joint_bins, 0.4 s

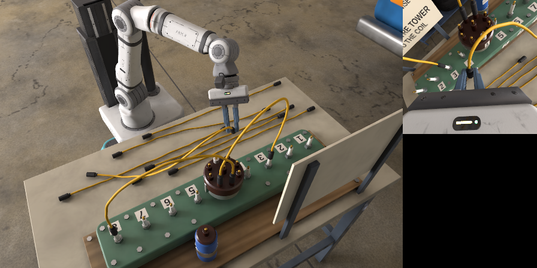R joints -19 10 84 -28 61 72, 633 100 183, 54 -25 -81, -64 -74 -20, 15. Torso joints 196. Base. Camera 1095 -310 867, -55 36 -76, 57 82 -3

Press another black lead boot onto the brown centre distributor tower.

143 127 133 91 91 103 0 128 128 128 128
